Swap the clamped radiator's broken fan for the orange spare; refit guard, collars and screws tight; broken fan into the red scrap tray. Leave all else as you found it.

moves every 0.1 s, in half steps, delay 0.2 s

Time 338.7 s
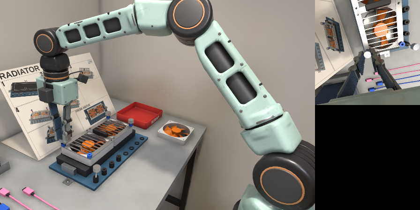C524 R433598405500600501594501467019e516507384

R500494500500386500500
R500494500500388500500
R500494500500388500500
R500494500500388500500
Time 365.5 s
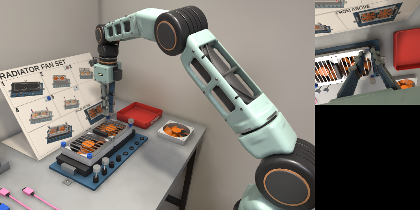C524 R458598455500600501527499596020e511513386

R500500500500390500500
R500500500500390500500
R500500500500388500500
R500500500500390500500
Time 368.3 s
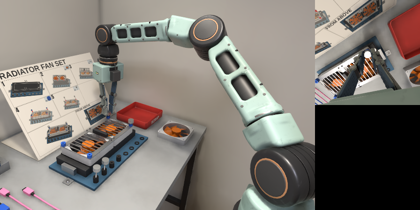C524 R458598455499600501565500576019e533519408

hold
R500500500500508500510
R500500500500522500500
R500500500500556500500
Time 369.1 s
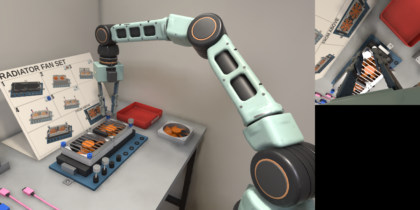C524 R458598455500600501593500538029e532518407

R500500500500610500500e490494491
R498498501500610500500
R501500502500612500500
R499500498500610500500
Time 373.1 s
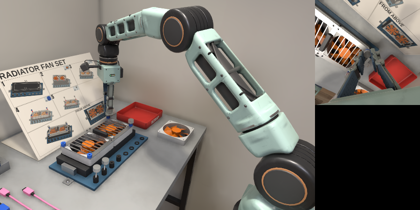C524 R458598455500600501446499584019e514512388

R500498500500388500500
R500498500500390500500e519500521
R500498500500390500500
R500498500500390500500
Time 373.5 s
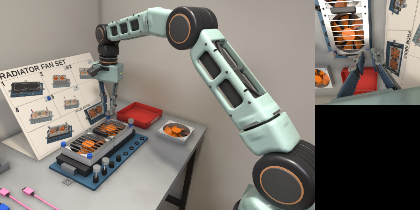C524 R458598455500600501401499515019e518512391

R500498500500390500500
R500498500500388500500
R500498500502388499500
R500498500502390499500
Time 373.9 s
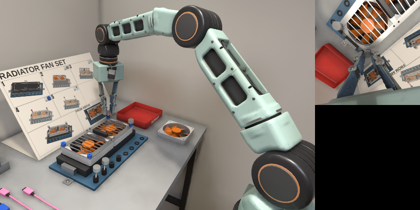C524 R458598455499600501423500436019e521512395

R500498500500390500500
R500496500500390500500
R500496500502390499500
R500496500502390499500
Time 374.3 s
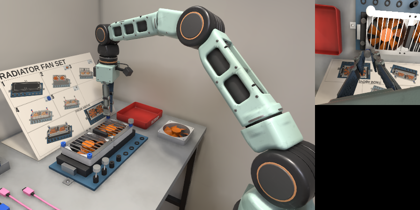C524 R458598455499600501497501400019e524513398

R500496500500390500500
R500496500500390500500
R500496500500390500500e518510519
R500496500500390500500
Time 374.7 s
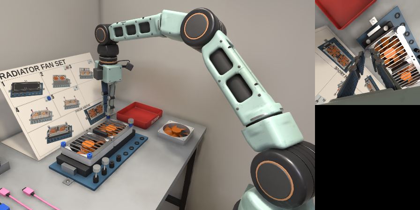C524 R458598455500600501573501431019e527515402

R500496500500388500500
R500496500500390500500
R500496500500390500500
R500496500500390500500
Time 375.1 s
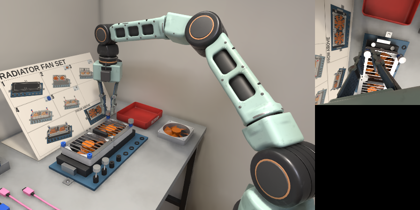C524 R458598455500600501600500509019e530517405

R500496500500398500500
R500494500500436500500
R500496500500478500500
R500500500
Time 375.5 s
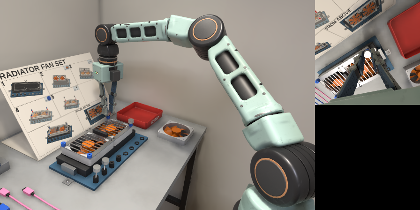C524 R458598455500600501565499576019e533519408

hold
R500498500500504500500
R500478500500526500500
R499456498500548500500
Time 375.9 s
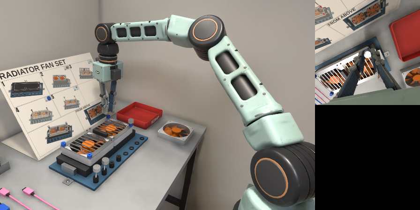C524 R458597455500600501563499578019e533519409

R501448497500554500500
R502454493500550500500
R507472478500540500500
R512486457501534502500
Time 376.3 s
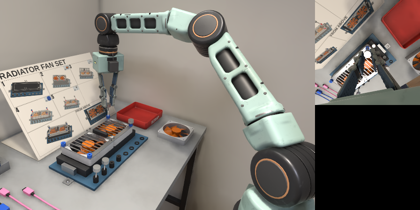C524 R458588455500600501585500553019e532516406

R519496431501538502500
R526498409501544502500e546434453
R529500395499548503500
R532498396499550503500
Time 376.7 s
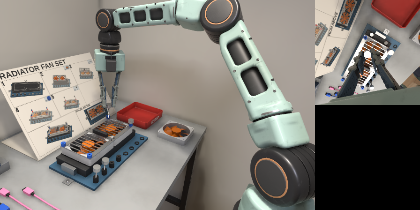C524 R461586443498600502597501525019e536507400

R530498397497550503500
R527498396497550503500
R527500400497548503500
R524502405497544503500
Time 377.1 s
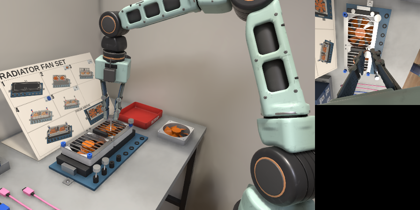C524 R468586420496600503599504488019e546492384

R520506428499534503500
R512516453498522501500
R504536477497512499500
R501550491498506501500
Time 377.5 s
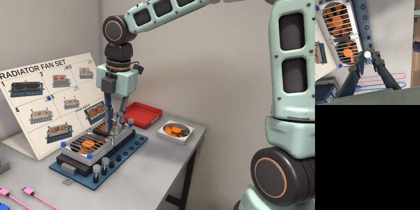C524 R472587402494600505591507459019e551484368

R497552499
R497546499
R498526501
hold
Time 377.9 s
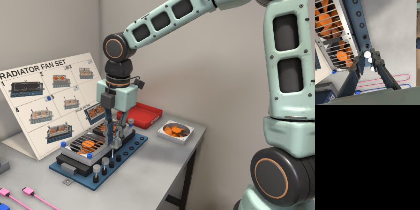C524 R472597400494600504589507455019e549485370

hold
hold
R499508498
R499514498
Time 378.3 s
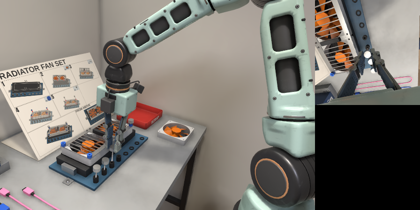C524 R472600400494600504589507455019e548485371

R498518501
R499518503
R498518501
R500516500
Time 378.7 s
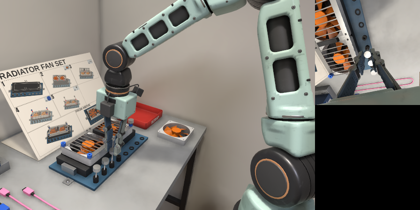C524 R472603400494600504589507456019e547486373

R500508500
hold
hold
R500500500500500500510
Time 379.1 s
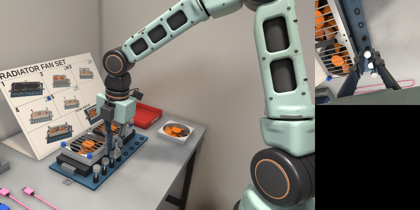C524 R472605400494600504589507455019e546487374

hold
hold
hold
R500488500499500498500
R500464500498500494500
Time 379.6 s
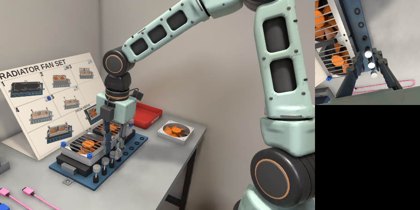C524 R472605400494600504589507455029e546487374

R500448500497502493500
R501448502495506493500
R503460514496516495500
R507478529499534496500
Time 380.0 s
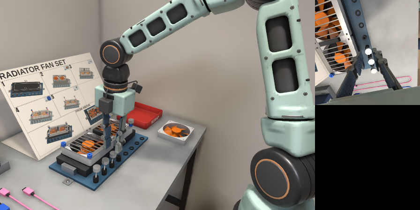C524 R472599400497600503589504455029e546486372

R510490550499558498500
R513496570500584500500
R517500585500600500500
R519502589500606500500
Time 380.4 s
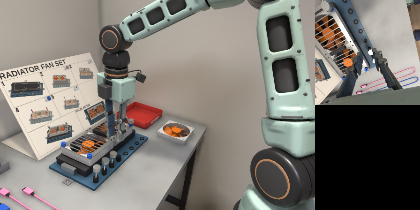C524 R473592406500600501574501433029e546486373

R519500589500606500500
R519500589500606500500e490518531
R518500581503598501500e492516529
R516500565502580499500
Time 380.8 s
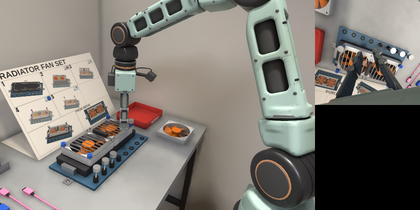C524 R478592425500600500505500400029e544489378

R509500546502572499500
R505504530502576499500
R504506516501586502500
R502506510501598502500
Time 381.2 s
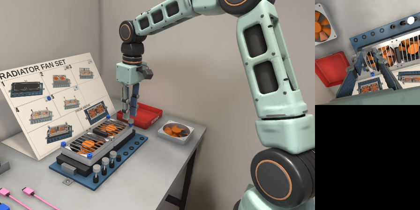C524 R481592440500600500443500418029e541493383

R500506506502604499500
R500506504502606499500
R501506504500608500500
R501506504500608500500
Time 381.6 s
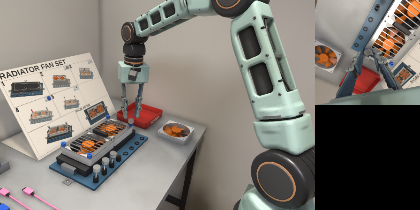C524 R481594443500600501403500477029e538493382

R501508502500606500500
R500508500501606502500
R500508500500606500500
R499508498500606500500
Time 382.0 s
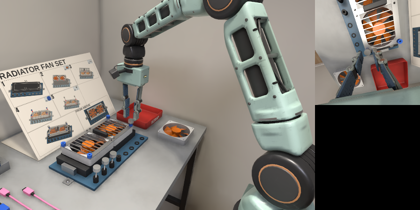C524 R482595443500600501417500556029e533494380

R500508500500608500500e488502490
R502508499500608500500e486502492
R500508500500608500500e483504489
R497508499500606500500
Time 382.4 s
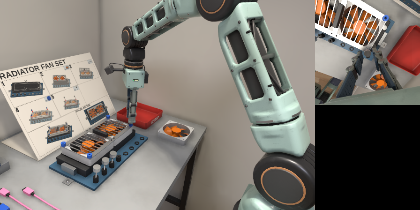C524 R482597443500600501483499599029e530494377

R500506500500596500500
R500504500500574500500
R500502500500548500500
R501502502502522499500
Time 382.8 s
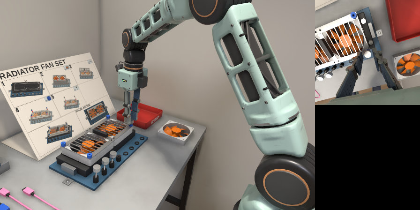C524 R482599443500600500558500581029e526495375

hold
R500500500
hold
R500500500500494500482
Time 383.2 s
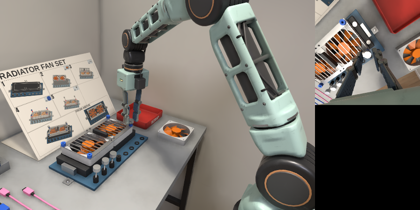C524 R481599443500600501575499566029e524496373

R500500500498488501500
R500500500500462500500
R500500500500422500500
R500500500500396500500
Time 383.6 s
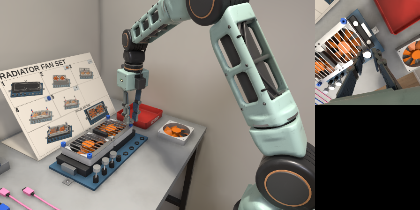C524 R482599443500600501572500569023e525495374

R500500500499388498500
R500500500500386500500
R500500500500386500500
R500500500500388500500
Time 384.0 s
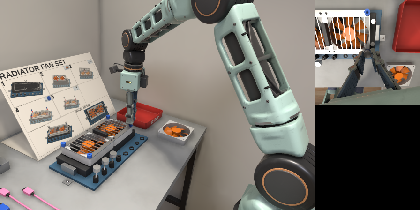C524 R481599443500600501510499600019e528495376

R500500500500390500500
R500500500500388500500
R500500500500386500500e525500521
R500500500500386500500
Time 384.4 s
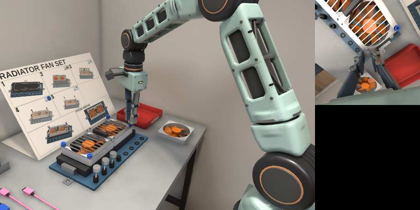C524 R481599443500600501431499572019e532494379

R500500500500388500500
R500500500500388500500
R500500500499386498500
R500500500499388498500
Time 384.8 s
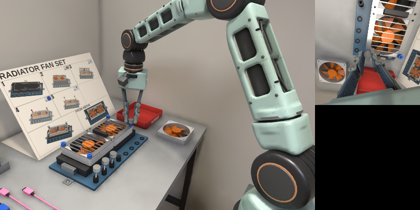C524 R482599443500600501400500494019e537494383

R500500500499388498500
R500500500500388500500
R500500500500386500500
R500500500500386500500
